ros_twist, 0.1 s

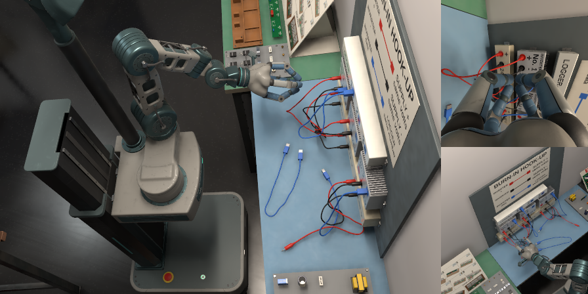R 499 274 212, 92 6 -39, 32 -69 65, 12, tips 0 -15 158, 16 0 157, 0 16 157, -16 0 157. Base. Camera 469 -580 1377, -15 48 -87, 99 3 -16

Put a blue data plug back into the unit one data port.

twist: {linear: {x: -0.094, y: -0.158, z: -0.045}, angular: {x: -0.03, y: 0.31, z: 0.03}}
gripper: {position: 0.004}
thumb: {thumb_x: 0.000, thumb_y: 0.011, thumb_z: -0.010}
index: {index_x: -0.025, index_y: 0.000, index_z: -0.015}
middle: {middle_x: 0.000, middle_y: -0.018, middle_z: -0.015}
ring: {ring_x: 0.023, ring_y: 0.000, ring_z: -0.015}
cmd_vel: {linear: {x: 0.000, y: 0.000}, angular: {z: 0.00}}
